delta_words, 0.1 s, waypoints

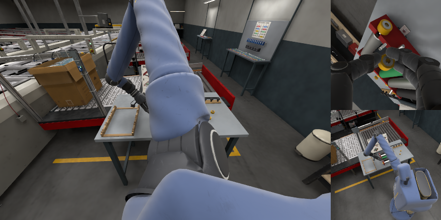R -78 536 682, 66 73 -18, -45 58 68, 15, tips 0 -20 176, 15 9 174, -15 26 179. Base. Head -74 37. Camera 653, 0 60 80, 100 0 0

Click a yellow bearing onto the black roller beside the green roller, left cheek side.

R left 32 down 47 away 4 tipaway 9 cw 8 tipright 1 close 15t500509497i500500500m500482494 B500500500 E504501
